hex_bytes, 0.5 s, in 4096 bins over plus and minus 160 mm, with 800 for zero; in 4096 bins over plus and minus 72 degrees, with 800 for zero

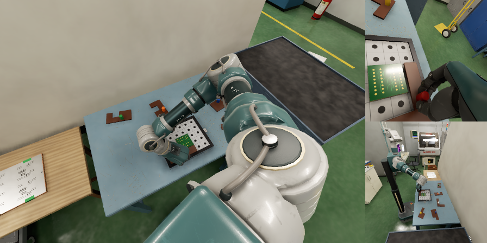R -13 675 243, -2 99 12, 97 5 -24, 11, tips 15 32 125, 24 58 126, 7 57 125, -10 43 56, -22 42 51. Base. Head -44 58. Camera 725, 0 85 53, 100 0 0

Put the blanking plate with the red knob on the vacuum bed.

8227ED8307BA7627FFFFF8088227F67F77F4800800800800800800800800800800800800800800800
